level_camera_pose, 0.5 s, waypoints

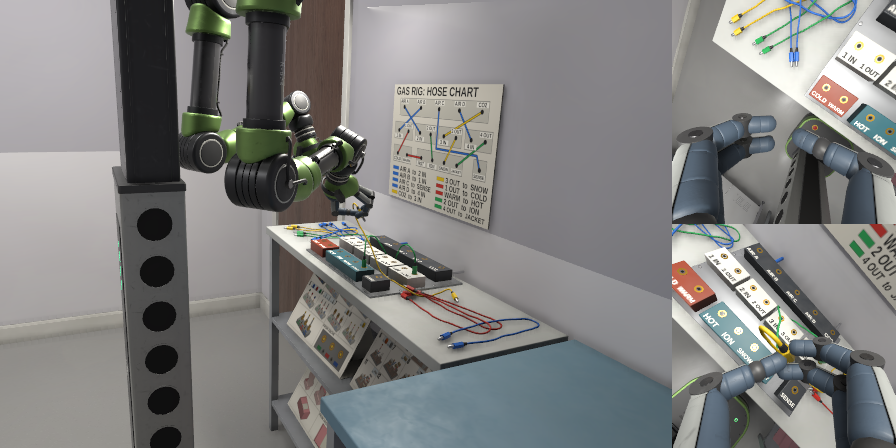R 74 308 1338, 48 73 48, 88 -40 -27, 0, tips 0 -6 128, 12 13 131, -12 0 127. L -92 272 1562, -12 95 28, 77 27 -57, 16, tips 0 17 129, 12 -16 131, -12 -16 131. Base. Camera 1334, 1 24 97, 100 -3 0
R518577584548573548588460473000t500500500i500500500m500500500 L477568641488595528577527443016t500500500i500500500m500500500 B500500500

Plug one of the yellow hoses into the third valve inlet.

R530591595538572558580506440000t500513493i500478483m500494495 L477568641488595527578526442016
